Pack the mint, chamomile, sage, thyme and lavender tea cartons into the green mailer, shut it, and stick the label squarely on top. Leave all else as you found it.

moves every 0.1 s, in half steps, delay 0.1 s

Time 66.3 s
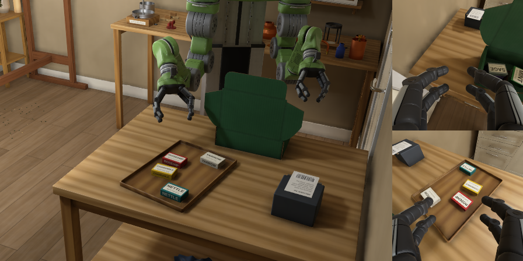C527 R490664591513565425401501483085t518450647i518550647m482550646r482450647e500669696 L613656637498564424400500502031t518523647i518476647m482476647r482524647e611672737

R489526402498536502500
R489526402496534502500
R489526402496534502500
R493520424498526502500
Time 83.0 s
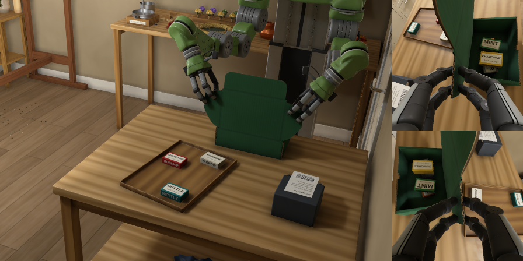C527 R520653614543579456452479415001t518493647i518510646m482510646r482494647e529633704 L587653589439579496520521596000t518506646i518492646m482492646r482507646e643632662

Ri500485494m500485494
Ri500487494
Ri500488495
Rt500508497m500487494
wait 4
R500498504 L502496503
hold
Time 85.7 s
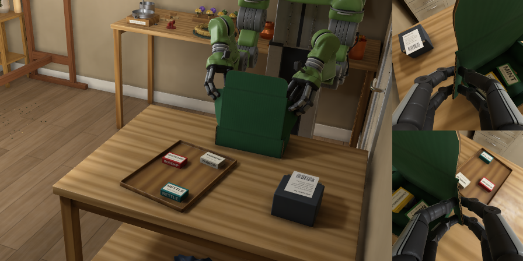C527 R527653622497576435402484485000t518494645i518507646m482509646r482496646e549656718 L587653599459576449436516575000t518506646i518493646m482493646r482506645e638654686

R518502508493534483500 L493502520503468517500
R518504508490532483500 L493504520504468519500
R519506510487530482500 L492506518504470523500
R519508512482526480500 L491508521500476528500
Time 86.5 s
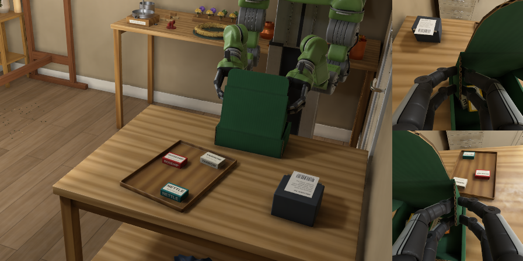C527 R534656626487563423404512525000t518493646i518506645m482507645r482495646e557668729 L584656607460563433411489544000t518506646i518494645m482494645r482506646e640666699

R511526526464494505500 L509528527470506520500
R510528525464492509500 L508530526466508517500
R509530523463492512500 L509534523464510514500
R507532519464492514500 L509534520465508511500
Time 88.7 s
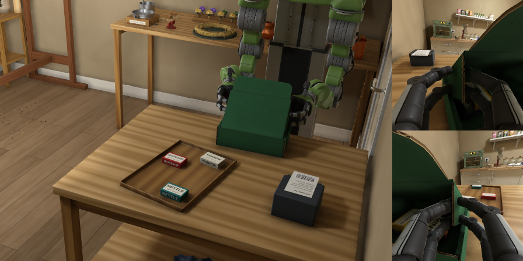C527 R538669636492508401401505509000t518493646i518506645m482507645r482495647e566696764 L588669617441508420419495559017t518516646i518483646m482482646r482515646e658694730

L523498535501480497500
Rm500464476r500540468 L526490552500474493500t500506500i500495500m500497500r500506500
L520478558501476486500
L512470557504484479500
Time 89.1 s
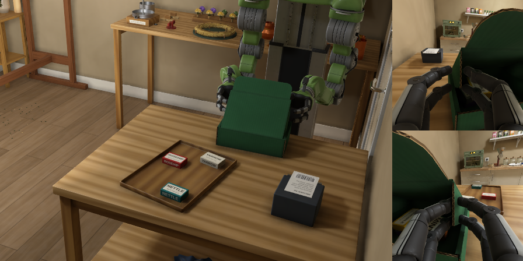C527 R538669636492508401400505509000t518493646i518506645m482507645r482495647e566696764 L593667626455512411411500545024t518520647i518480647m482480647r482519647e663692738

L504460558506490471500i500498500r500503500
L496458558509496464500
L494456557508498463500
L491460549507502464500
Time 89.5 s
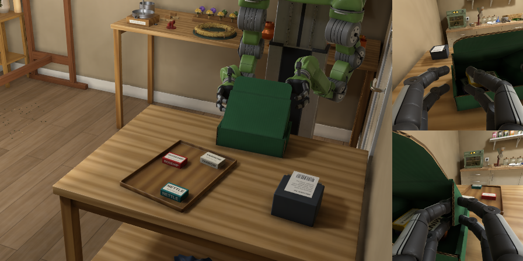C527 R538669636492508401400505509000t518493646i518506645m482507645r482495647e566696764 L593659638464526410411519541028t518522647i518478647m482478647r482522647e662688736

L488466535502508464500
L485472522500512463500
L485476513498514464500
L485476511499514466500
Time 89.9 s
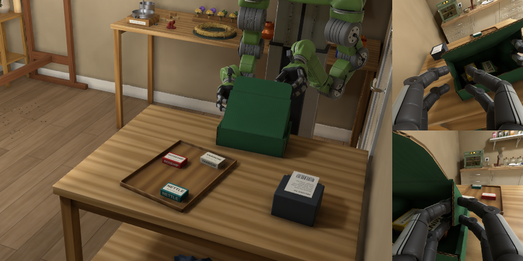C527 R538669636492508401400505509000t518493646i518506645m482507645r482495647e566696764 L590654643466535413423542547028t518522647i518478647m482478647r482522647e657683732

Rt500529480i500467478m500464477 L485476511499514466500
L485476511496516465500
L485478511496516465500
L485478511496516465500
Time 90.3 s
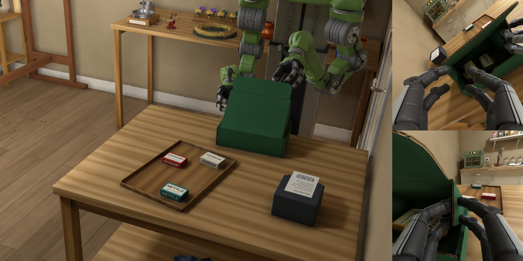C527 R538669636492508401400505509000t518493646i518506645m482507645r482495647e566696764 L587649645467542416442561554028t518522647i518478647m482478647r482522647e651679728

L484478509497516467500e463482480
L483478507497516467500e458486476
L482480506496516465500e458484476
L480482505497516467500e457482478
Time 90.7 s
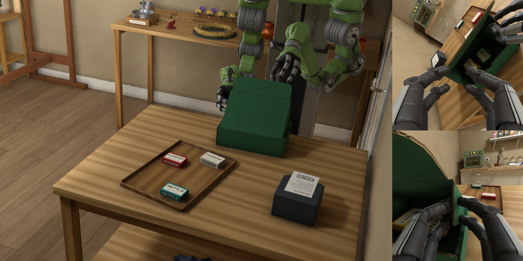C527 R538669636492508401401505509000t518493646i518506645m482507645r482495647e566696764 L583645647469549418467575557028t518522647i518478647m482478647r482522647e643675723

L479484503497518467500e460482479
L477486497497518467500e465482479
L475488493495520468500
Ri500467479m500465478r500541467 L474488494496520470500
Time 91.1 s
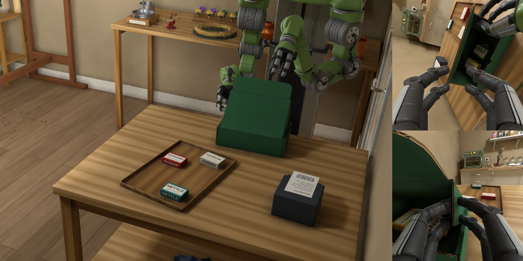C527 R538669636492508401401505509000t518493646i518506645m482507645r482495647e566696764 L578642646470554421495581558028t518522647i518478647m482478647r482522647e635671719

L475490493497518471500
L478494490498516476500
L481500488498514480500
L484508484497510488500
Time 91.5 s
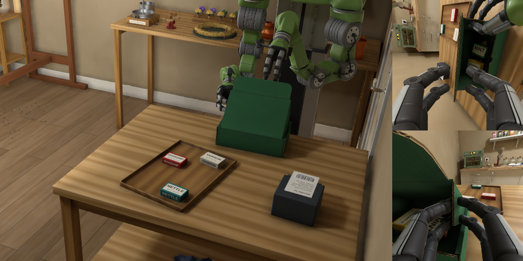C527 R538669636492508401401505509000t518493646i518506645m482507645r482495647e566696764 L573641644472558424515581556028t518522647i518478647m482478647r482522647e631667716

L489512481499504494500
L492514479
L492518479
L494514482
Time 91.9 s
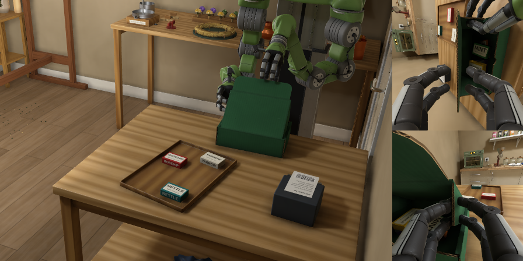C527 R538669636492508401400505509000t518493646i518506645m482507645r482495647e566696764 L571644640472559424521581555028t518522647i518478647m482478647r482522647e629666714

hold
hold
Rt501529479
Lt500495500i500505500m500505500r500495500
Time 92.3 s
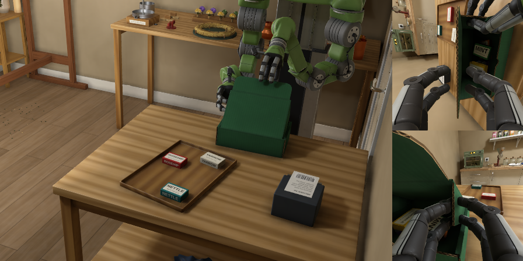C527 R538669636492508401400505509000t518493646i518506645m482507645r482495647e566696764 L570646638472559424521581555028t518522647i518478647m482478647r482522647e629667713

hold
Lt500495500i500505500m500505500r500495500
Lt500495500i500505500m500505500r500495500
Lt500495500i500505500m500505500r500495500
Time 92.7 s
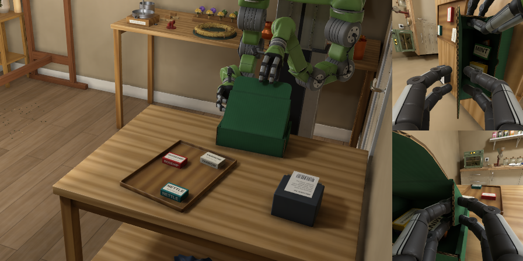C527 R538669636492508401400505509000t519494646i518506645m482507645r482495646e566696764 L570646638472559424521581555018t518517647i518483647m482483647r482517647e629667713

Lt500495500i500505500m500505500r500495500
Lt500495500i500505500m500505500r500495500
Rt500529479i499468480m499465479r500541466 Lt500495500i500505500m500505500r500495500
Lt500495500i500505500m500505500r500495500
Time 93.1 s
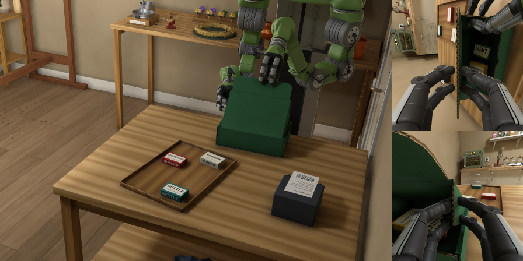C527 R538669636492508401400505509000t519494646i518506645m482507645r482495646e566696764 L570646638472559424521581555006t518511647i518488647m482488647r482512647e629667713

Lt500495500i500506500m500505500r500495500
L502504503493500504500t500499500i500505500m500505500r500494500
L502512508479500508500t500494497i500510496m500508496r500491496
L504516511469500511500t500483490i500525485m500524486r500476486
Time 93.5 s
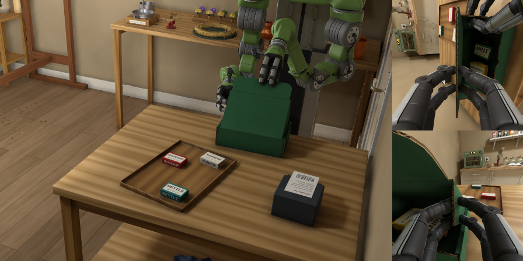C527 R538669636492508401401505509000t519494646i518506645m482507645r482495646e566696764 L570646638471555422519583552000t518508647i518492648m482492647r482508648e630668714

L505518513468500512500t500473483i500537473m500536474r500464474
L504522511468500512500t500472482i500539470m500538472r500462472
L505524509468500512500t500474483i500539470
L504524507468500512500
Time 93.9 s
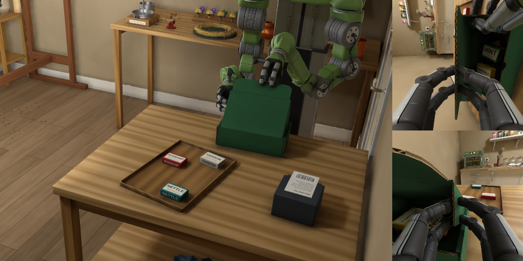C527 R538669636492508401400505509000t518494645i518506645m482508646r482496646e566696764 L571649640467533411511595531000t518505645i518493647m482493646r482506645e638681722

L503524505467500510500r500464474
L503526505469500511500m500538472
L502526503473500509500
L499526503476500507500
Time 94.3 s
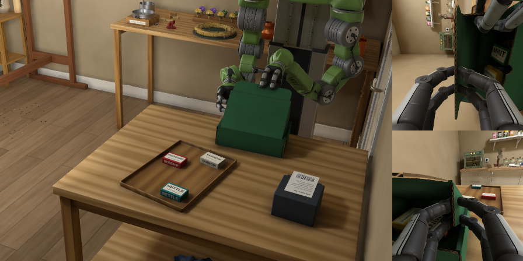C527 R538669636492508401400505509000t518493645i518506645m482508646r482496646e566696764 L571653641466509407503600509000t518505645i518493647m482493646r482506645e648690728

L499526503479500508500
L498522501484502505500
L500516500
Ri500468481m500464477 L500510500
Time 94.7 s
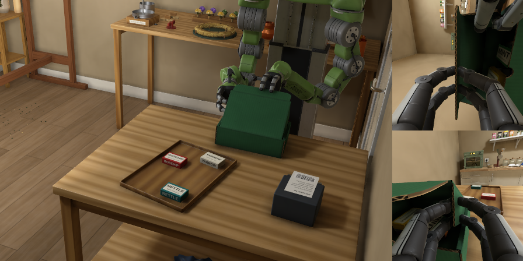C527 R538669636492507401400505509000t518494645i518506645m482508646r482496646e566696764 L571656641465494407498600495000t518505645i518493646m482494646r482506645e654695731

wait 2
Rt500516491i500483492m500480491r500523486
Rt500499500i500499500m500499500r500501500
Ri500501500m500501500r500499500
Rt500499500i500502500m500501500r500499499
Rt500499500i500502500m500501500r500499499
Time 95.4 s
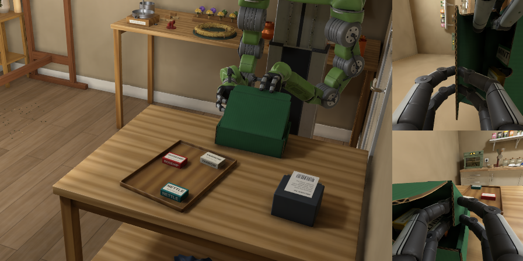C527 R538669636492507401401505509000t518491646i518507646m482510647r482494648e566696764 L571656641465494406498600494000t518505645i518493646m482494646r482506645e654695731

Rt500498499i500502499m500501499r500498499
Rt500493500i500506500m500505499r500490500 Lt500475484i500540469
Rt500494500i500506501m500506499r500491500
Rt500496501m500504500
